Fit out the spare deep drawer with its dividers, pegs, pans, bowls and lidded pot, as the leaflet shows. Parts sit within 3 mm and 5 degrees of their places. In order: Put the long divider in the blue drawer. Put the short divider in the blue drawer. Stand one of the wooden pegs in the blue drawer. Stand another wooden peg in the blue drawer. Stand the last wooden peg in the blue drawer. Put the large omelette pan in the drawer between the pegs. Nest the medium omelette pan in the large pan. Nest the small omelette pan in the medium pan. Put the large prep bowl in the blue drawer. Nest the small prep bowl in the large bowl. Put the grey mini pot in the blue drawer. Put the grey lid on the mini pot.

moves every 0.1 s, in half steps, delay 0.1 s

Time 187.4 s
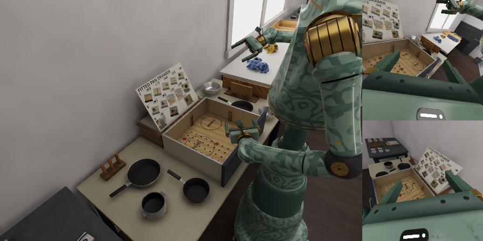C539 R569633558409531474464467587110e680610533 L553666445504518598599487498110e601625349

hold
L500490500
L500472500
L500452500
L500432498
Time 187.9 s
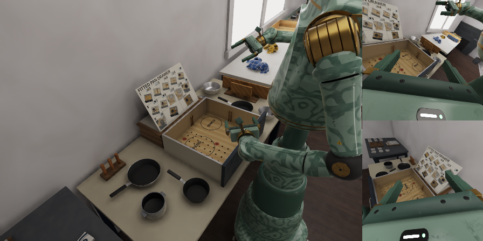C539 R569633558409531474464467587110e680610533 L553660445504518598599487498110e601623346

L500422498
L500420500e494480468
L500432502
L500452500
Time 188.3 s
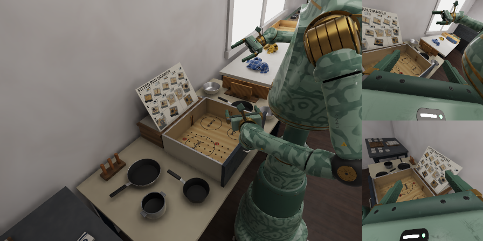C539 R569633558409531474464467587110e680610533 L553644445504519598599487498110e599619339

L500472500
hold
hold
L500500500
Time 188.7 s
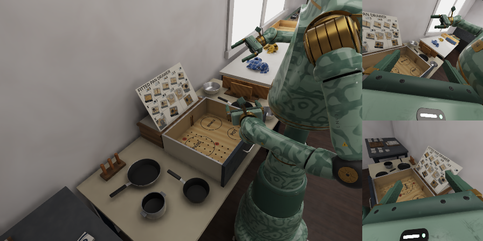C539 R569633558409531474464467587110e680610533 L553641445504518598599487498110e598618337

hold
L500504502499500504500
L497512506498502512500
L494518509496504520500e492508509
L492526511495506528500e486508510
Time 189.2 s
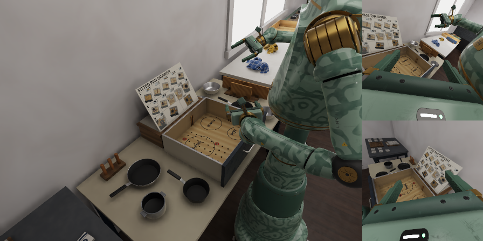C539 R570633558409531474464467587110e680610533 L553642446504519598600493497110e598619339

L491532515493508537500e484512511
L490540519492510545500e481514517
L488546520490512551500e478516520
L485552524487516559500e473516523
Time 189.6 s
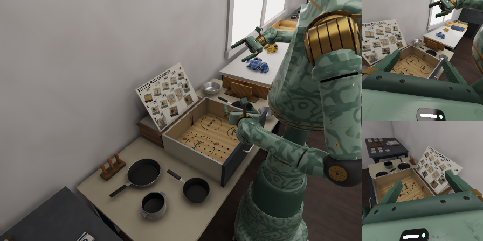C539 R569633558409531474464467587110e680610533 L551650449504525597597522491110e594622342

L485558526485520566500e469518525
L485560528484526572500e466518528
L484564530483530578500e464518532
L482564531482534584500e459516533
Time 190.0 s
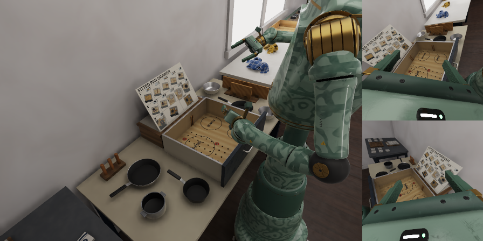C539 R569633558409531474464467587110e680610533 L548662456504537593571564472110e587626349

L478566530481540590500e455514534
L476568530480546594500e452512538
L472566529480552598500e451510542
L469564527477558601500e450508541
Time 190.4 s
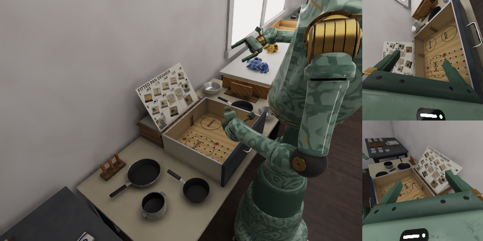C539 R569633558409531474464467587110e680610533 L543677463502550587505586450110e577628357

L463562524475564603500
L457558522474568605500
L452552519474574607500
L446548516472578607500
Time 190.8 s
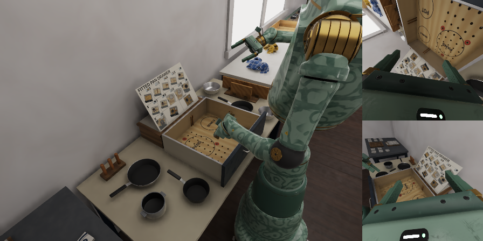C539 R569633558409531474464467587110e680610533 L535690468496564577424548456110e565629366

L439540513468580604500e451492546
L433534510466580604500e455490544
L429526507465582599500e453486542
L424518506464582597500e454482540
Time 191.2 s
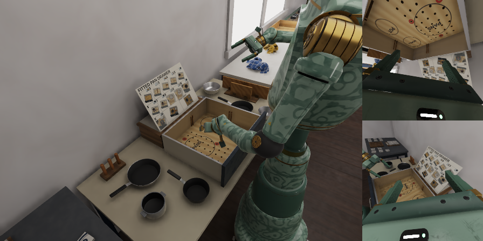C539 R569633558409531474464467587110e680610533 L522699471485573567405471510110e554626376

L420510503462580593500e456480539
L418502501459576588500e459478535
L419496499458574584500e461476533
L421490497459570578500e464476530
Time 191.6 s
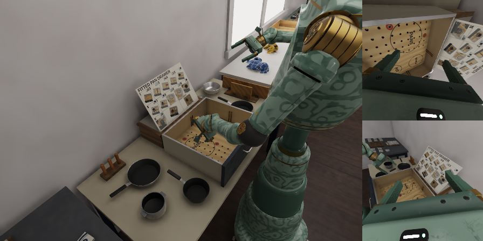C539 R569633558409531474464467587110e680610533 L507701472472575559455435561110e547623382

L423484498460564570500e468476529
L427482499462558564500e471478525
L431480497463552558500e473480523
L438478496466546553500e478480518
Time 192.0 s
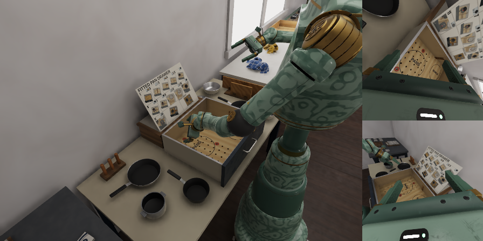C539 R569633558409531474464467587110e680610533 L488697472458573554532456584110e538616390

L446476496469540545500e483482517
L456480498473532536500e485484514
L466484498478524529500
L474486497486518522500
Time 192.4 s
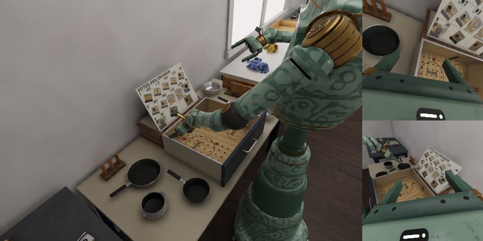C539 R569633558409531474464467587110e680610533 L477693472450570551564489577110e535613393

L484490499492512513500
L492496499495504505500
hold
L502500500500500500500
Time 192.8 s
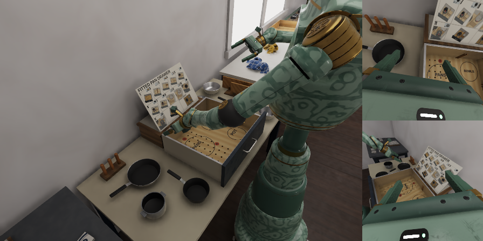C539 R569633558409531474464467587110e680610533 L474692472448568551569500572110e534612393

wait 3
R500498500
hold
Re502504502 Le498508491
L500498498
R500498498e504510503 Le492510486
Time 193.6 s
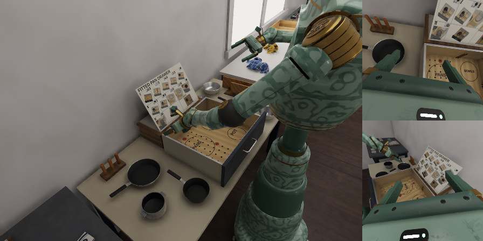C539 R569633558409531474464467587110e681611534 L474692472448568551569500572110e533613392

Re504510503 Le492510486
Re505514505 Le491514484
Re505512507 Le490512486
Re505514507 Le490514486
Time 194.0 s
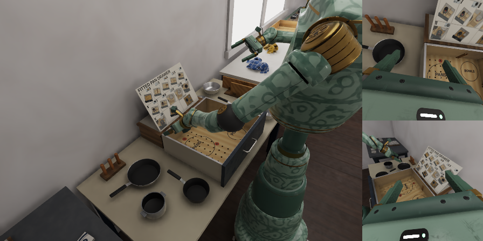C539 R569633558409531474464467587110e681613534 L474691472448568551569500572110e532615390

Re503516507 Le490514486
R500498500e503518507 Le489516484
Re505520507 Le489518484
Re504520509 Le489520484
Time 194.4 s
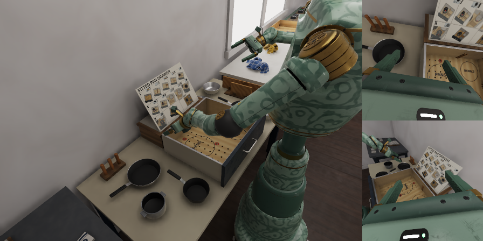C539 R569633558409531474464467587110e682617536 L474691472448568551569500572110e529619386

Re504520509 Le487520483
Re504524509 Le487520483
Re502524509 Le487522483
Re502524511 L500498500e487524483
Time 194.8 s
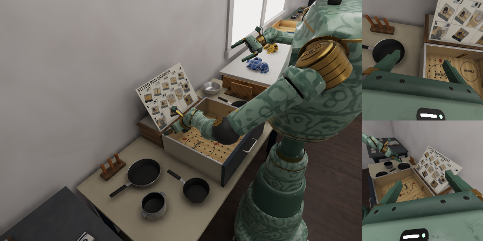C539 R569633558409531474464467587110e683622538 L474691472448568551569500572110e527623382

Re502526511 Le486524485
R500498500e502528511 Le486524485
Re502528511 Le486526485
Re500528512 Le486526487
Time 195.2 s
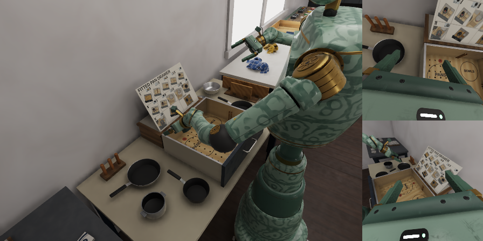C539 R569633558409531474464467587110e684627540 L474691472448568551569500572110e524629379

Re500528510 Le486526487
Re500528510 Le488526490
Re498528510 Le488524490
Re498528510 Le487524492
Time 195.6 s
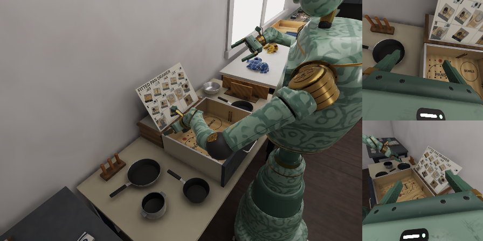C539 R569633558409531474464467587110e683633543 L474691472448568551570500572110e521634376

R500498500e498528512 Le487524492
Re496530511 Le487526492
Re496530511 Le487526492
Re496530511 Le487524493
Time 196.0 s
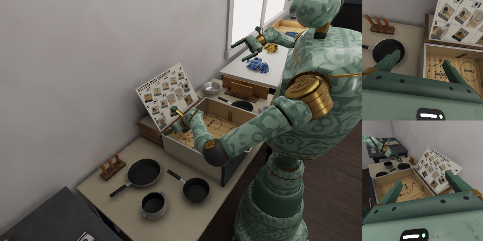C539 R569633558409531474463467587110e683638545 L474691472448568551570500572110e519638375

Re494528511 Le487524493
Re494528511 Le487524495
Re493528513 L500500500e487524495
Re492530513 Le487526495
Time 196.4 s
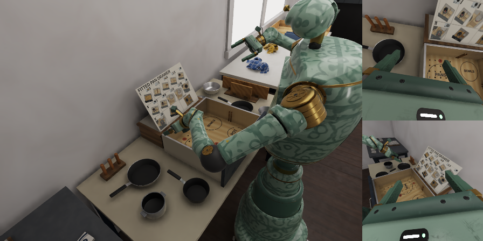C539 R570633558409531474464467587110e681645548 L474691472448568551570500572110e516645373

Re492530513 Le487526495
Re490530512 Le486526497
Re489528514 Le486526497
Re489528514 Le486524497
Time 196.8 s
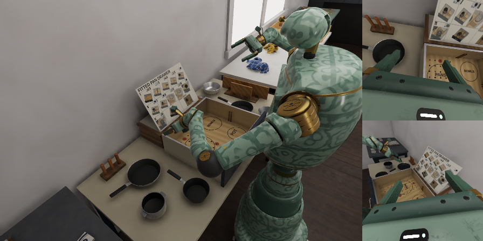C539 R570633558409531474464467587110e679651551 L474691472448568551570500572110e513650372

Re489528514 Le486524499
Re487528514 Le486524499
Re487526514 Le486524499
Re487526514 Le486524499
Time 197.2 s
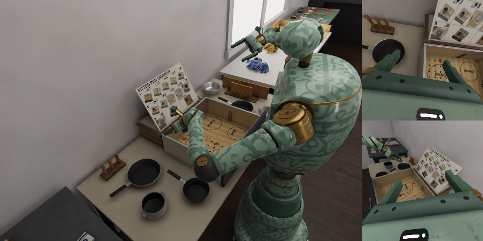C539 R570633558409531474463467587110e676657555 L474691472448568551570500572110e510655371

Re487526516 L500500500e486524501
Re485526515 Le484524501
Re485526515 Le484524501
Re485526515 Le483524503
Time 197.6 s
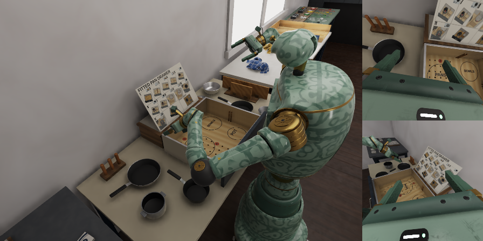C539 R570633558409531474464467587110e673662558 L474691472448568551570500572110e507661372

Re483526517 L500500500e483524503
Re483524515 Le483524503
Re485520514 Le485520503
Re488518512 Le487516504
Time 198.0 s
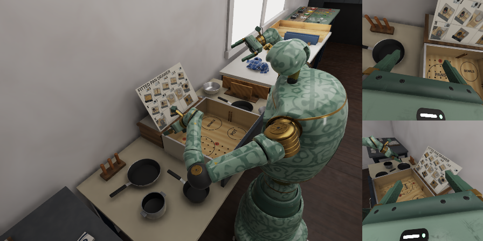C539 R570633558409531474464467587110e670667562 L474691472448568551570500572110e503665372

Re488516510 Le489514504
Re488514508 L500502500e491514504
Re490512508 Le491512502
Re491512506 Le491512502
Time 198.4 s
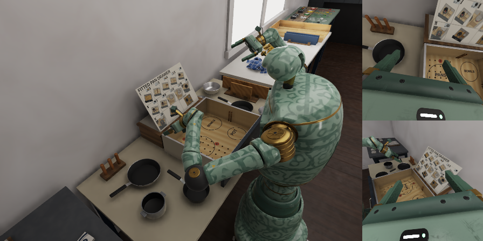C539 R570633558409531474464467587110e668669563 L474691472448568551570500572110e502668373

Re493512507 Le491510502
hold
Re495508505 Le493508503
R500502498
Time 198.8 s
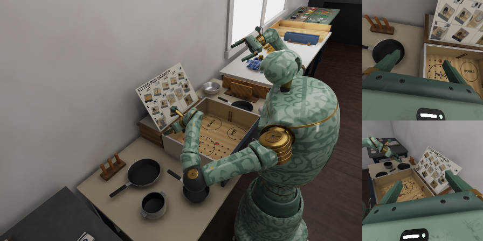C539 R569633558409531474464467587110e666671565 L474691472448568551570500572110e500670373

hold
hold
hold
hold
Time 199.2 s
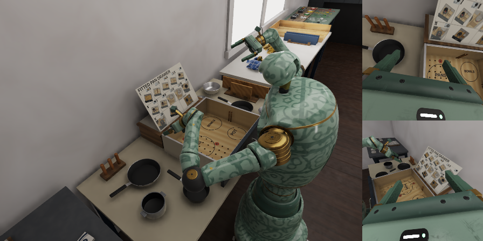C539 R569633558409531474464467587110e665672565 L474691472448568551570500572110e500670373

R500500500
hold
hold
hold
R498498498500498502500
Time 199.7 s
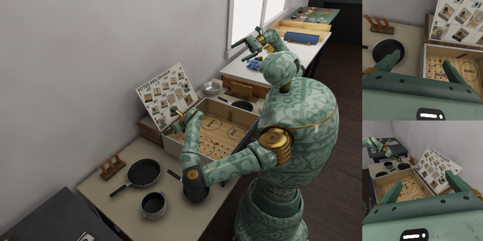C539 R569633558409531474464467587110e665672565 L474691472448568551570500572110e500670373

R493494493499496506500
R488490490496492509500e489510506
R483486485493490513500
R479480480492486519500
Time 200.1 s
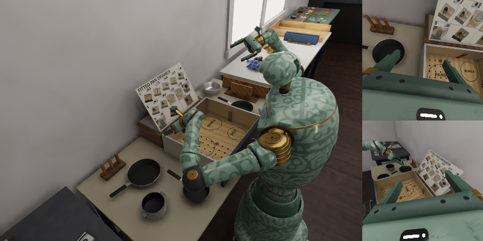C539 R567631556408524468461467586110e664673566 L474692472448568551570500572110e499671373

R476472477489484524500
R474466477485484528500
R470462478480486529500e478512508
R466456484478486532500e476514510
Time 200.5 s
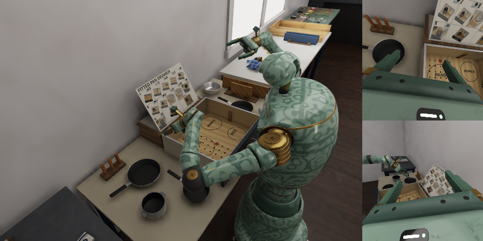C539 R562625552410506457458467585110e662674567 L474691472448568551570500572110e499671373

R467452490473488536500e474514509
R465450500467494535500e472514509
R461452513462498531500e470512511
R454460526456504528500e470510511
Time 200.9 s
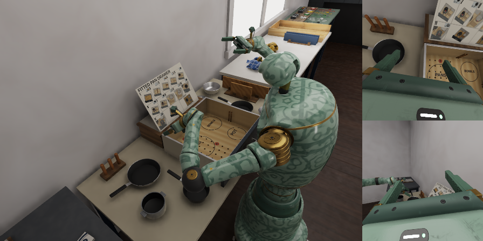C539 R553614551416471454460477589110e654676570 L474691472448568551570500572110e499671373

R448474541451510521500e466508510
R439490554451516513500e466508510
R433510563450522505500e466506510
R424534569450528495500
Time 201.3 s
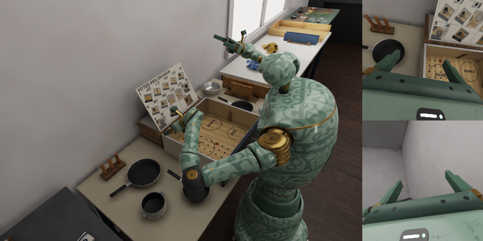C539 R540611562417449478471506595110e647678573 L474692472448568551570500572110e499671373

R420562570452530483500e466498510
R420588566458532472500e470496509
R424614559465534461500e472494509
R434634549468534451500e472492509
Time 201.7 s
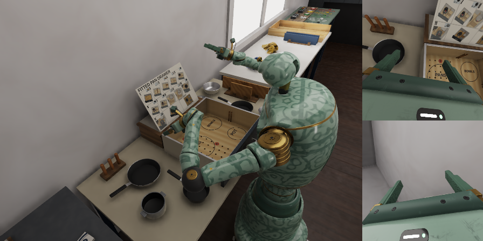C539 R523629576408464512497539592110e640678575 L474691472448568551570500572110e499671373

R448648537476532445500e476488508
R465658526483528440500e478486508
R483658517487524437500e478486508
R498654512492520435500e480488507
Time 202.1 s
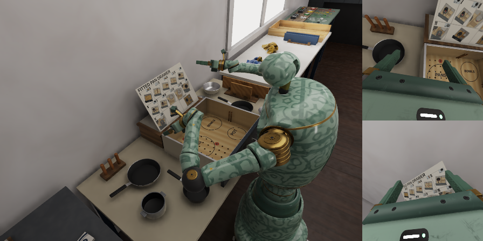C539 R515661582406507535534545583110e635676576 L474692472448568551570500572110e499671373

R515644507498516436500e483486505
R528630501501512439500e485486505
R537614497502508443500e485490503
R539596497502506447500e487490504
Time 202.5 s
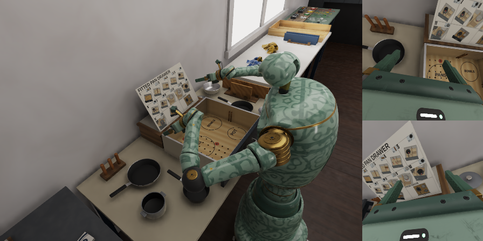C539 R520690583422546543557524578110e632674577 L474692472448568551570500572110e499671373

R539578497503504454500e487490504
R537562497503502462500e491494502
R533548498504500470500e494498501
R525532499502500478500e496496501
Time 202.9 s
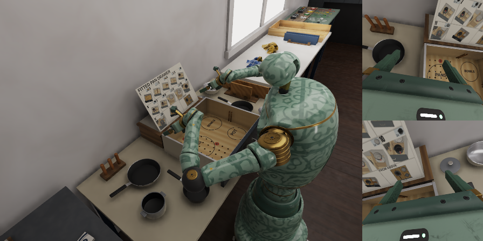C539 R527704583439565545563505578110e630672578 L474692472448568551570500572110e499671373

R516518499503500486500e496496501
R506506499501500494500
R502500498
hold
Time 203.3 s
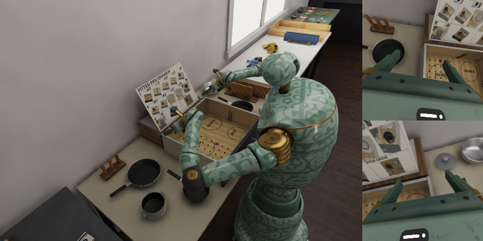C539 R529707583443568546563500578110e630672578 L474692472448568551570500572110e499671373

hold
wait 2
R507500505498508498460
R516500511496518497460
R525500519494528497460
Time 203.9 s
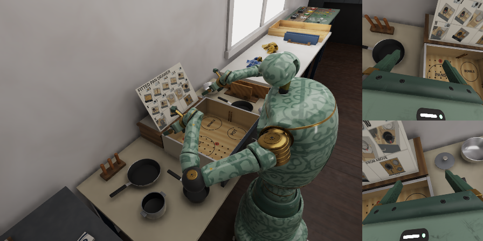C539 R530707583445569547565500576106e630672578 L474692472448568551570500572110e499671373

R532502522493534495460
R536500525491538494500
R536500527491538494500
R538500527491538494500
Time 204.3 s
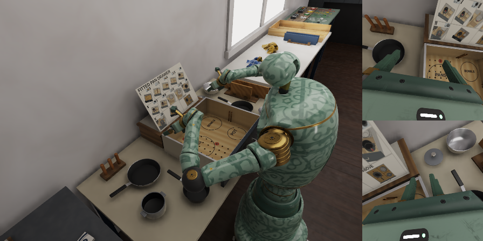C539 R537707588461574555583502556034e628672578 L474692472448568551570500572110e499671373

R540502528491538494500
R540500528493538497500
R542500528491538496500
R543500529490538498500
